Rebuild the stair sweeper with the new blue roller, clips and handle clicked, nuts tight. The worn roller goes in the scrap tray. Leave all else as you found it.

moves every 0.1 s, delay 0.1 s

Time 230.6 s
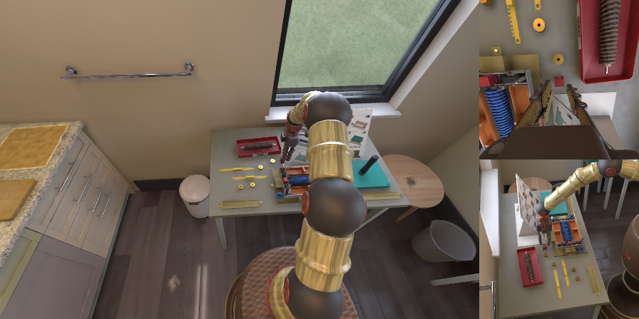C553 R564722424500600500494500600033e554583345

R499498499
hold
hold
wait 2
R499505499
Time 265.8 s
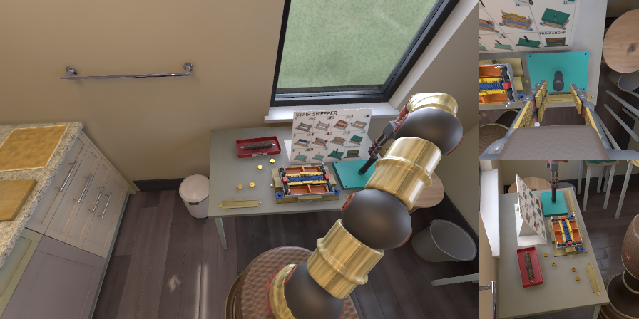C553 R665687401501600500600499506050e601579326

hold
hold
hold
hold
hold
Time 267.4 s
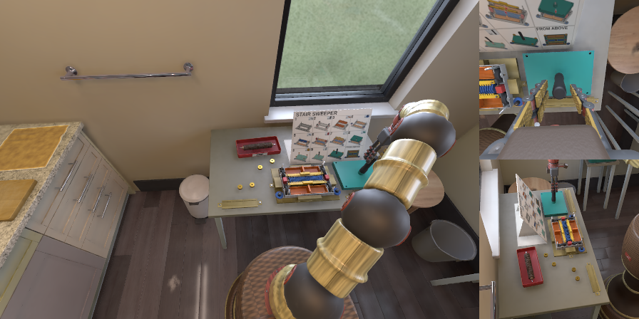C553 R665700401500600500600500506050e603586328

R500502498
R499499498
hold
hold
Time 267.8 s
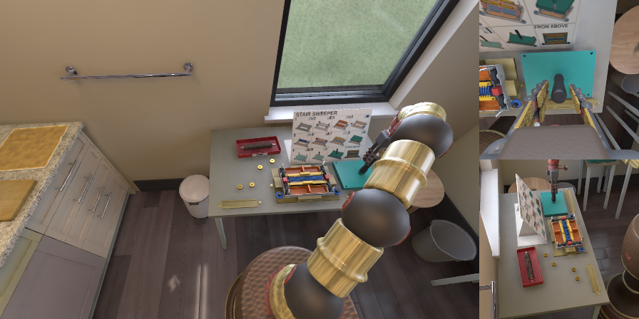C553 R665702401500600500600500506038e603586329

hold
hold
R499489499
R498478499
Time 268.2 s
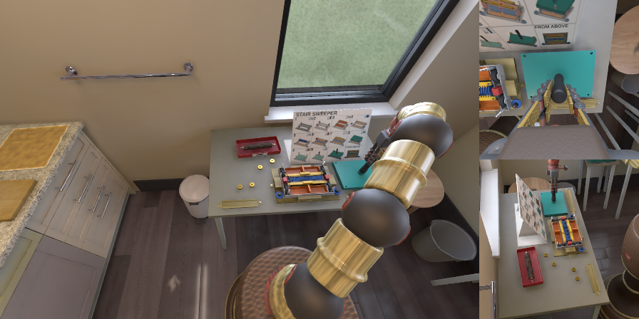C553 R665701401500600500600500506027e603586329

R495463499
R489453498
R479452499
R470457500
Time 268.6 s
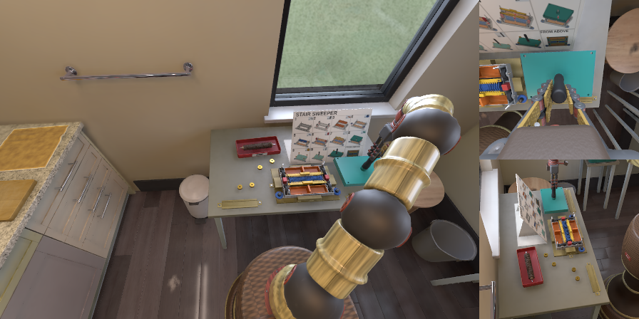C553 R662686401500600500600500506027e597575325

R460469500
R453478500
R450487499
R449491498
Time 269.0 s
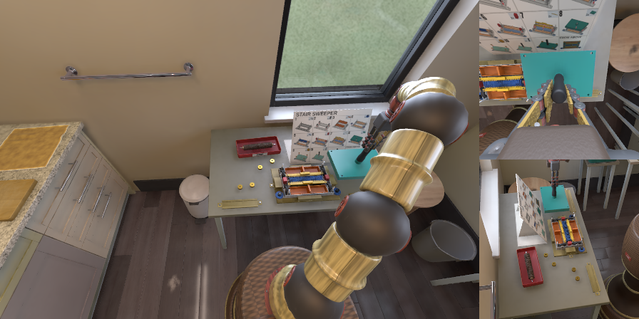C553 R644675402501600500600499506027e586564321

R449494496500499501500
R449494494
R449493492
R449492490
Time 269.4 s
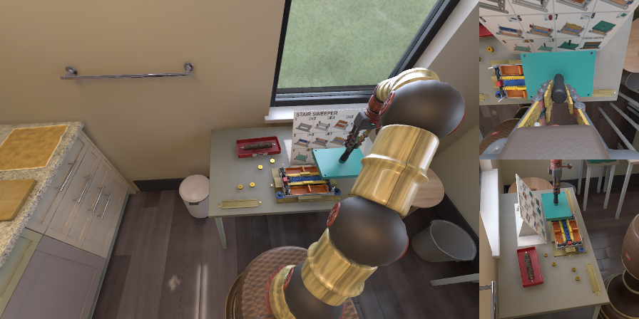C553 R623673400501600500600499507027e574556316

R449493488
R450494486
R451496485
R455497486
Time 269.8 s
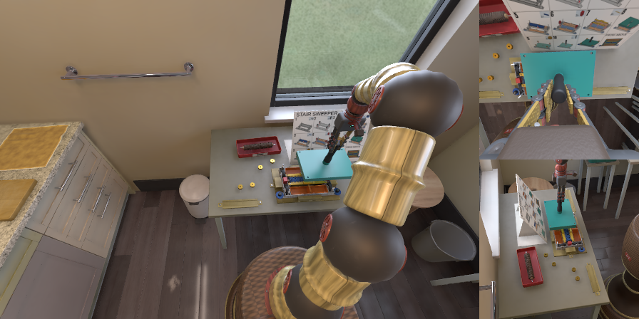C553 R601671395501600500600499507027e564549310

R463503488
R473509492
R485511495
R494508497
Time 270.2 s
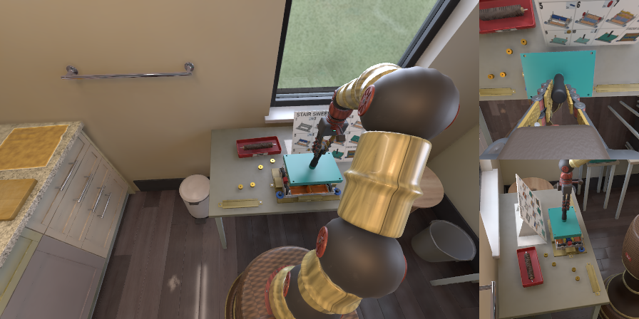C553 R587674392500600500600500507027e559548308

R498503498
hold
hold
R499497499
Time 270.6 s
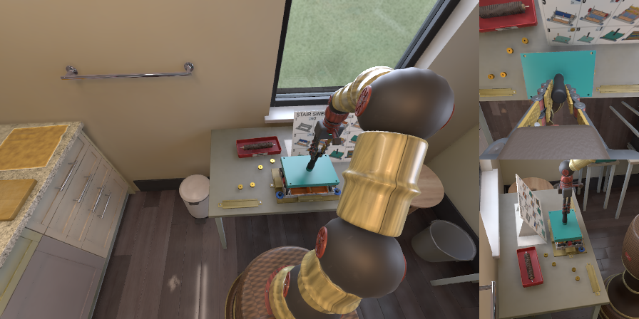C553 R586677391500600500600500507027e559548308

hold
hold
R500497499
R500497499
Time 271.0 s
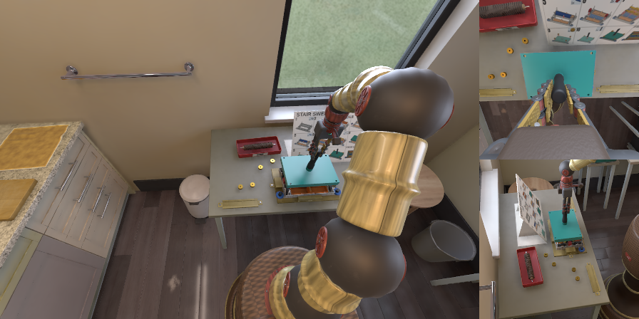C553 R587677391500600500600500507027e559548308

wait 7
R499497498
hold
hold
hold
hold
hold
hold
R499498497
R500499495
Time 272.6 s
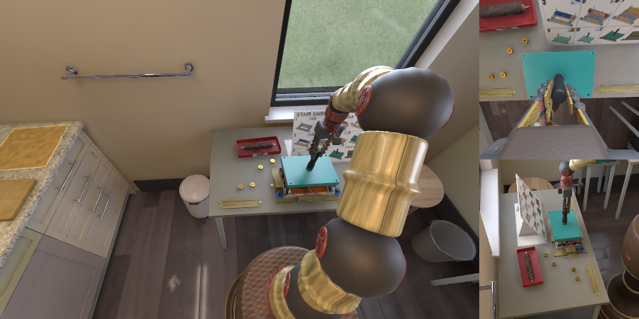C553 R586677391500600500600500507027e559548308

R500499494
R500499493
R499500493
R499500494
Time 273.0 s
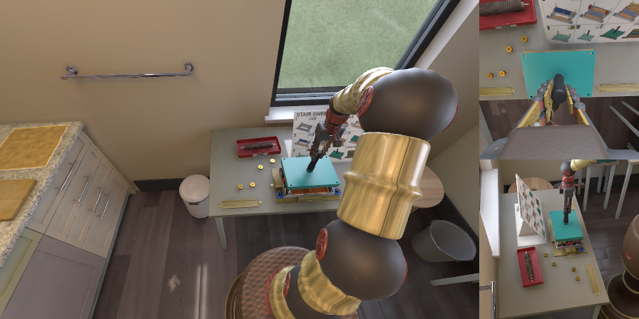C553 R587677389500600500600500507027e559547307

R500500495
R500502497
R499503498
R499503498
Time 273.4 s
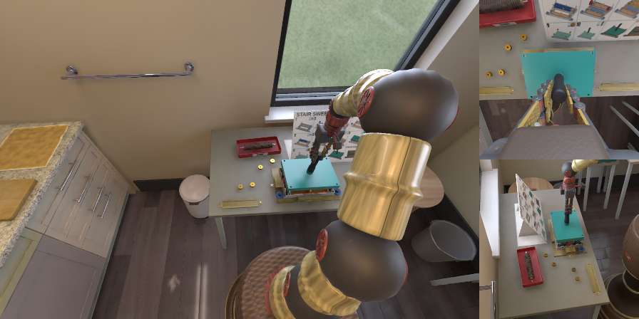C553 R587679388500600500600500507027e559548307

R499503498
R499503498
R499503499
R500503499
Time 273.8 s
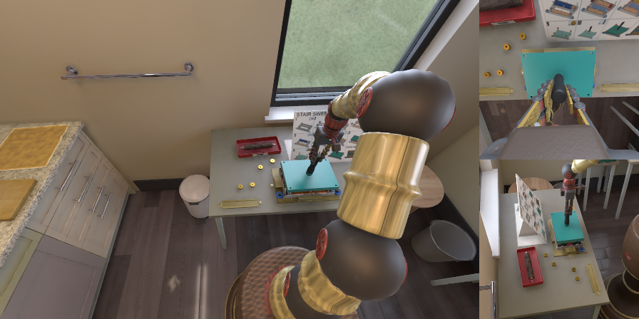C553 R587682388500600500600500507027e560549308

R500503499
R499503499
R499503498
R499503498
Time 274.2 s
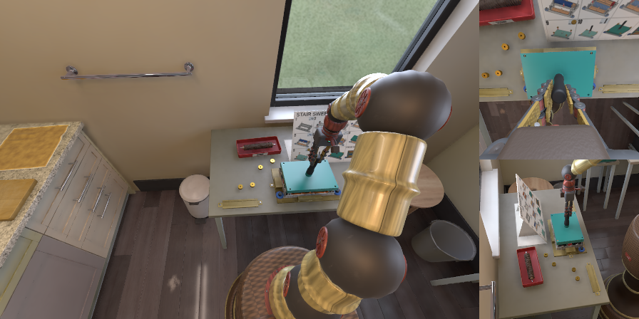C553 R587684388500600500600500507027e560550309

R499503499
R499503499
R500503499
R500503499
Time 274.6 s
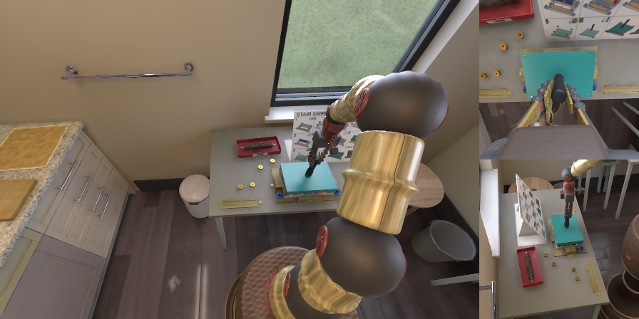C553 R587687388500600500600500507027e560551310

R499503498
R499503498
R499503498
R499503499
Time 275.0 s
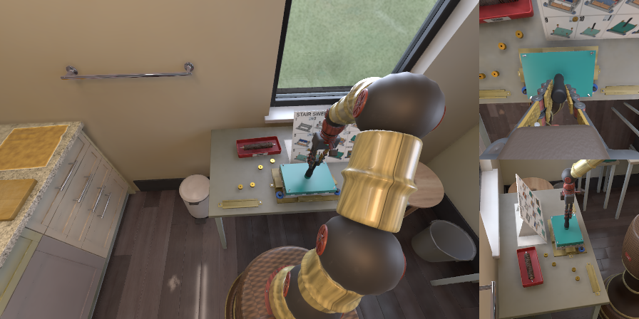C553 R587689387500600500600500507027e561552311

R499503499
R499503499
R499497499
hold
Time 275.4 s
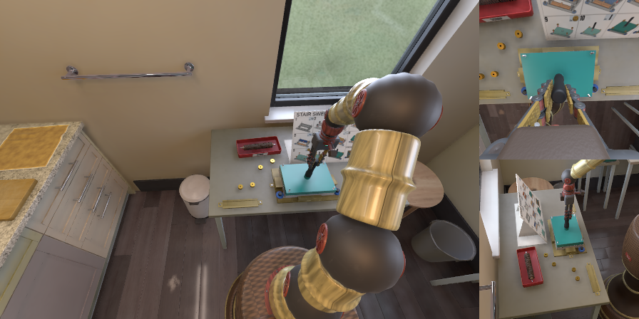C553 R587690388500600500600500507027e561552313

hold
R500498498
hold
hold
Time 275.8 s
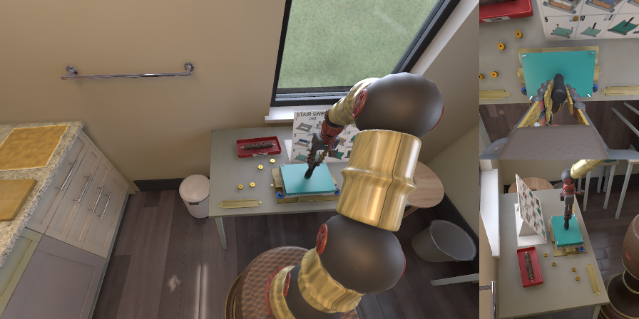C553 R587690388500600500600500507027e561552312

hold
R499498499500500500511
hold
hold
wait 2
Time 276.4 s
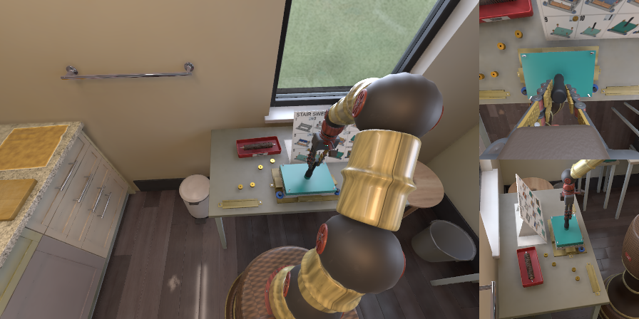C553 R587690388500600500600500507034e561552312

hold
hold
hold
R499490498
R499481498
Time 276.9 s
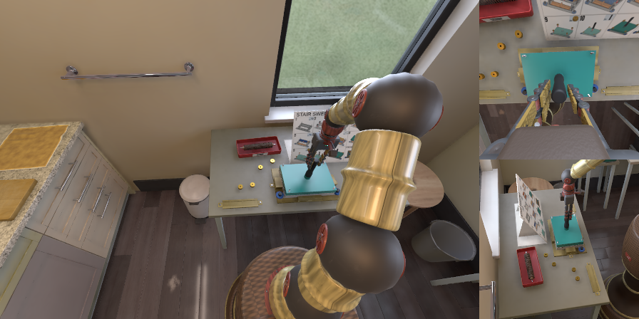C553 R587689388500600500600500507038e561551311

R499474498
R498472498500500500504
R494468499500499500500
R487469498500498500500
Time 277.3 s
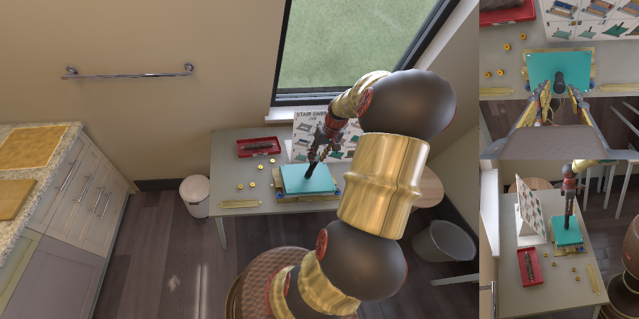C553 R586677388500600500600500508038e558547306

R471482497500497500500
R455499495500497500500
R449514495500497500500
R450521496500497500500
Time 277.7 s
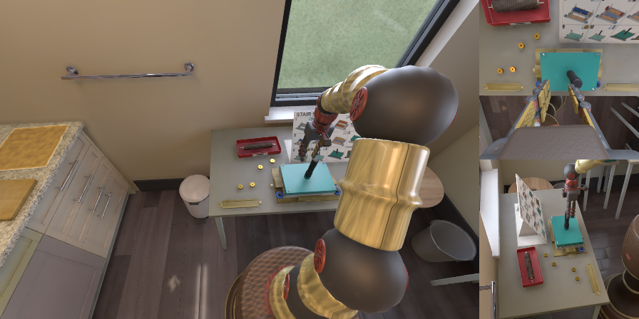C553 R570675387501600500599499512042e552544303

R452525495500497501500
R453526495500497501500
R453526495500497501500
R453526495500497501500
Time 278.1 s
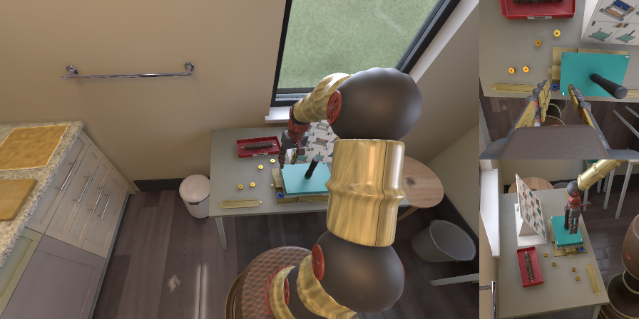C553 R549687385501600500599499516042e545547307

R453526495500497501500
R453526495500496501500
R453526496501496501500
R453526495501497501500
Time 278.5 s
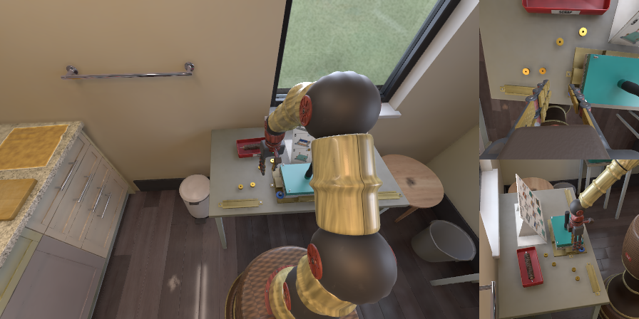C553 R529699383501600500598499522042e536552312

R454528495500497501500
R455529496500497501500
R460533497501497501500
R466535497501497501500
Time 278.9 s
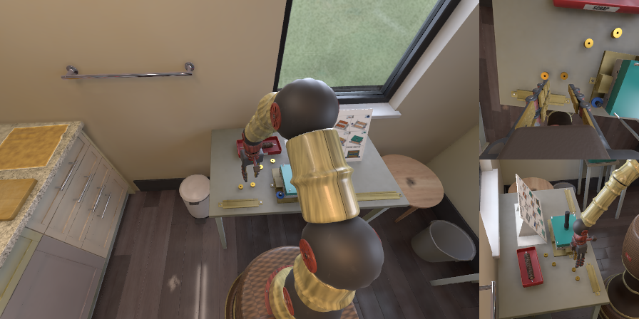C553 R510712382501600500597499526042e526559319

R476534498500497502500
R486530498500497502500
R495522499501497501500
R499513499501497501500
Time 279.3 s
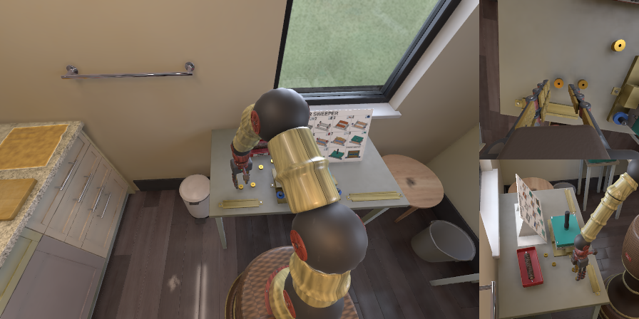C553 R503725381501600499595499530042e521568325

R501505499
hold
R501499500
hold
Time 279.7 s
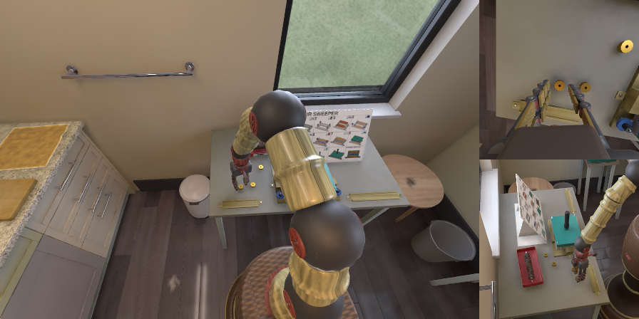C553 R502727381500600500595500532042e520569327

hold
hold
R502498499
R503499500
hold
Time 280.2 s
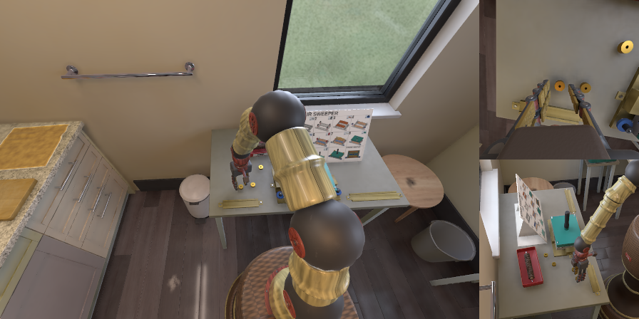C553 R502727381500600500595500532042e521569327

hold
R501498499
hold
hold
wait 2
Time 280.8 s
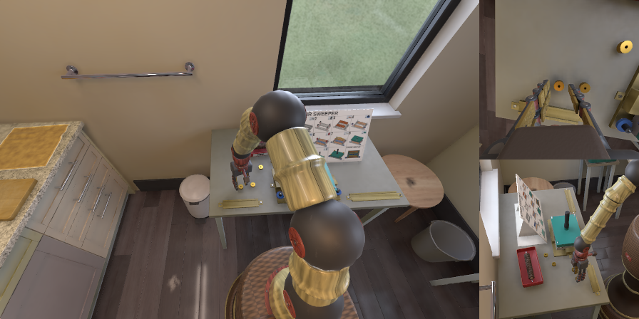C553 R503727381500600500595500532042e521569327

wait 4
R501506500
R501512500500501500474
R501514499
R501509500
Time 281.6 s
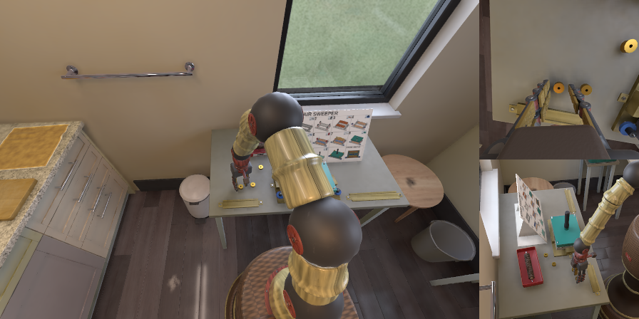C553 R503731381500600500595500531042e520572329

R501504499
hold
hold
hold
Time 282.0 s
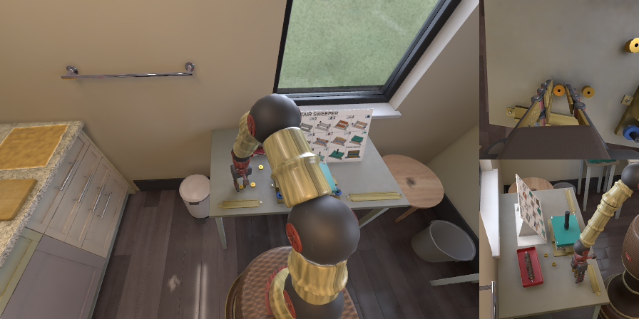C553 R503733381500600500595500531024e519573330

hold
hold
R504490499500494500500
R510481497500488500490
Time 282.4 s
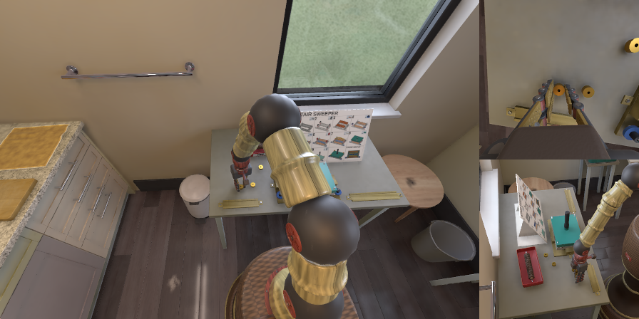C553 R503732381500600500594500534023e520572329

R523475494500484500500
R535473490500482500500
R543474488500481500500
R547476488500481499500
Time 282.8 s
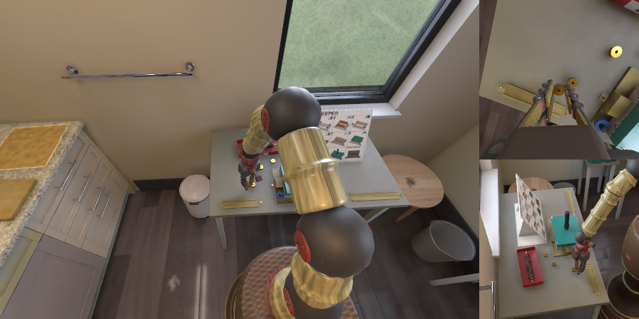C553 R516721378499600501582500557023e529563322

R547477488499481499500
R547476488499481499500
R547476488500480499500
R547477487500480499500
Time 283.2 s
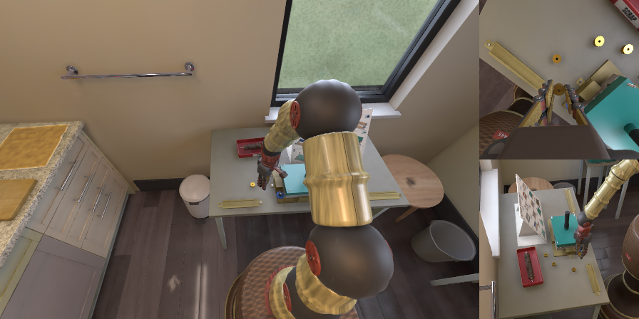C553 R536712373499600501562500578023e540555314

R546477487499481499500
R544479489499481499500
R538484491500481498500
R530490492500481498500
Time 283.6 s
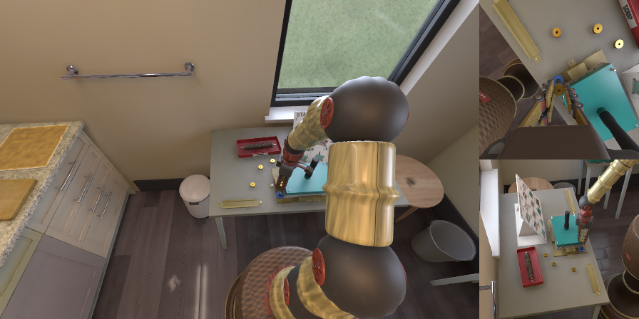C553 R554704369499600500537500593023e548550306

R519497494500481499500
R510502496500482499500
R504503498500489499500
hold
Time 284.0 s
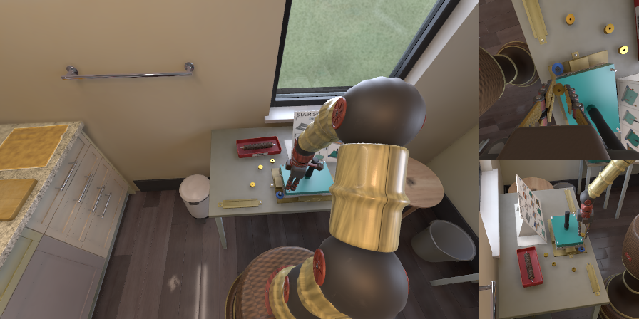C553 R559704367500600500514500599023e550550306

hold
R500498499500500500500
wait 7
R499499498
hold
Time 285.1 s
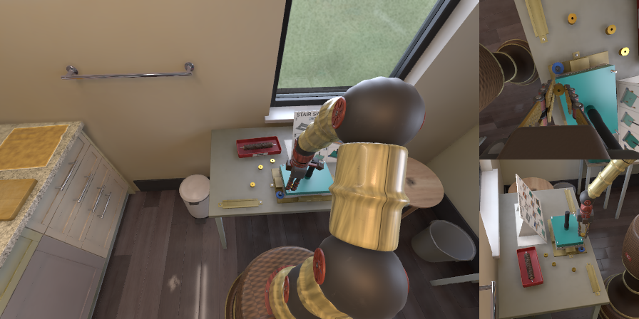C553 R559704367500600500514500599023e550550306

R499498499
hold
hold
hold
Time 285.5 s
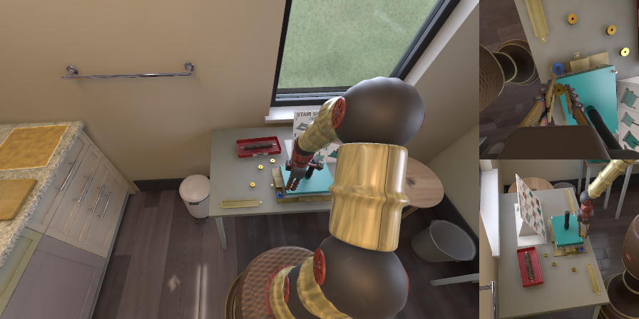C553 R559704367500600500514500599023e550550306

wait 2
R500500498
R501502498
R502503499
R502503500
R502503499
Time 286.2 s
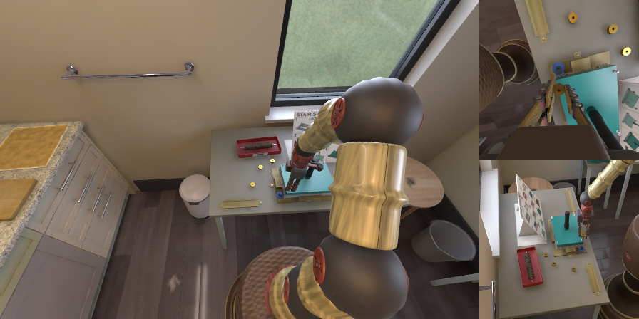C553 R560705367500600500514500599023e550551307

R502503499
R502503499
R502504499
R501504498
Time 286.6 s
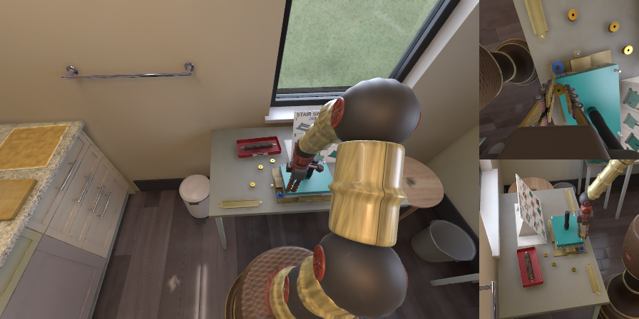C553 R561707367500600500514500599023e551552309

R500504498
R500504499
R500504499
R500503499
